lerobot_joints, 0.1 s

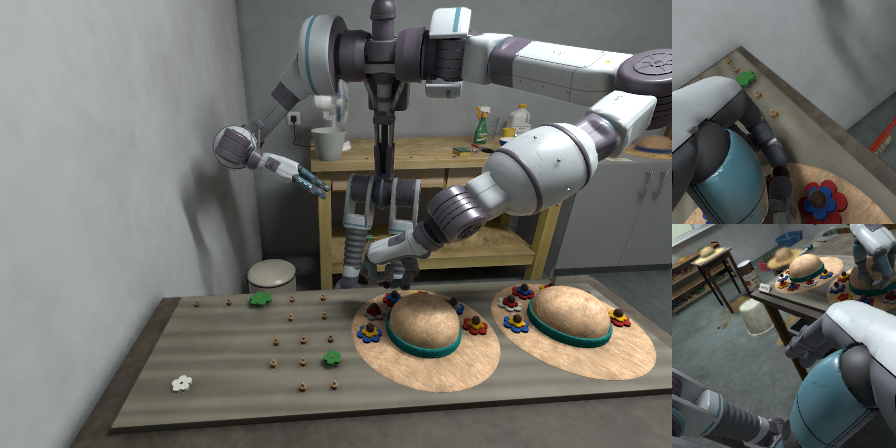R joints -9 48 3 136 103 -84 -5, 222 -175 202, -69 38 -62, 51 86 -4, 119, tips 21 -14 152, 30 130 154, 6 130 155. L joints 90 55 -112 109 109 -34 -45, 514 133 73, -12 -5 -99, -15 99 -4, 2, tips 23 -41 133, 27 -72 135, 9 -55 79. Torso joints 550. Base. Camera 1189 247 541, -86 -30 -41, -32 95 -1
{"right_j1.pos": -9.4, "right_j2.pos": 48.3, "right_j3.pos": 2.9, "right_j4.pos": 135.6, "right_j5.pos": 103.2, "right_j6.pos": -84.5, "right_j7.pos": -4.6, "right_grip.pos": 100, "right_thumb_x.pos": 21.3, "right_thumb_y.pos": -13.6, "right_thumb_z.pos": 151.9, "right_index_x.pos": 29.9, "right_index_y.pos": 129.6, "right_index_z.pos": 153.6, "right_middle_x.pos": 5.8, "right_middle_y.pos": 130.3, "right_middle_z.pos": 154.5, "left_j1.pos": 90.2, "left_j2.pos": 54.5, "left_j3.pos": -111.5, "left_j4.pos": 108.8, "left_j5.pos": 108.7, "left_j6.pos": -33.7, "left_j7.pos": -44.5, "left_grip.pos": 2, "left_thumb_x.pos": 23.4, "left_thumb_y.pos": -40.7, "left_thumb_z.pos": 133.0, "left_index_x.pos": 26.9, "left_index_y.pos": -71.7, "left_index_z.pos": 135.2, "left_middle_x.pos": 8.9, "left_middle_y.pos": -55.3, "left_middle_z.pos": 78.6, "t1.pos": 549.7, "forward.pos": 0.0, "left.pos": 0.0, "turn_left.pos": 0.0}

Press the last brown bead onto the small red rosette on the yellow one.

{"right_j1.pos": -9.4, "right_j2.pos": 48.3, "right_j3.pos": 2.8, "right_j4.pos": 135.5, "right_j5.pos": 103.2, "right_j6.pos": -84.5, "right_j7.pos": -4.6, "right_grip.pos": 100, "right_thumb_x.pos": 21.2, "right_thumb_y.pos": -13.5, "right_thumb_z.pos": 151.9, "right_index_x.pos": 30.0, "right_index_y.pos": 129.5, "right_index_z.pos": 153.6, "right_middle_x.pos": 5.7, "right_middle_y.pos": 130.2, "right_middle_z.pos": 154.5, "left_j1.pos": 88.6, "left_j2.pos": 60.5, "left_j3.pos": -111.1, "left_j4.pos": 110.3, "left_j5.pos": 110.8, "left_j6.pos": -35.6, "left_j7.pos": -50.5, "left_grip.pos": 0, "left_thumb_x.pos": 26.4, "left_thumb_y.pos": -54.6, "left_thumb_z.pos": 126.9, "left_index_x.pos": 29.0, "left_index_y.pos": -59.0, "left_index_z.pos": 128.5, "left_middle_x.pos": 8.9, "left_middle_y.pos": -55.3, "left_middle_z.pos": 78.5, "t1.pos": 550.2, "forward.pos": 0.0, "left.pos": 0.0, "turn_left.pos": 0.0}
